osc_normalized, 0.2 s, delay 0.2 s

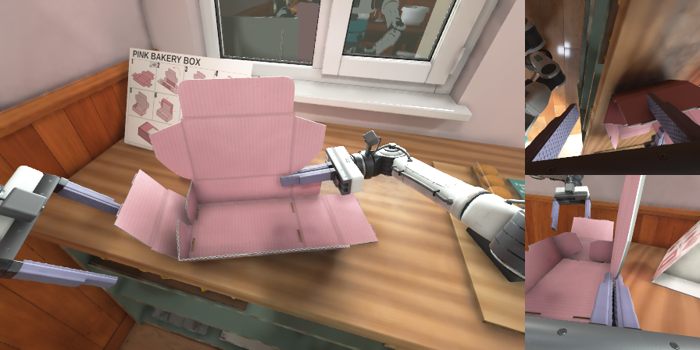R 578 -103 64, -1 99 -15, 100 0 -3, 3. L 407 221 94, 12 -62 -77, 99 1 15, 112. Base. Camera 153 -8 455, 75 -7 -66, -9 -100 0

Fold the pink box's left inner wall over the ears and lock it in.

[0.000, 0.000, 0.000, 0.000, 0.000, 0.000, 1.00, -0.016, -0.170, 0.041, 0.017, -0.150, 0.012, -0.67, 0.000, 0.000, 0.000]
